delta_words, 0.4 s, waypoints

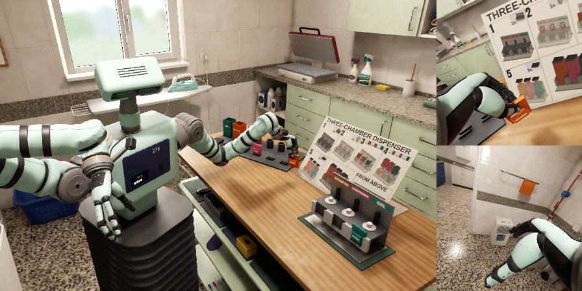R -212 421 533, 46 88 -12, -6 -11 -99, 81, tips 13 -10 103, 18 89 104, 3 90 105. L 315 634 1224, 27 92 -28, -72 0 -70, 3, tips 13 -31 105, 17 -46 105, 4 -46 106. Base. Camera 760, -1 43 90, 100 3 0

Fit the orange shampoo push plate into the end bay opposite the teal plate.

R right 0 tipaway 0 L right 15 up 26 near 157 tipnear 3 cw 8 tipright 3 close 3t500491497i500505498m500504498 B500500500
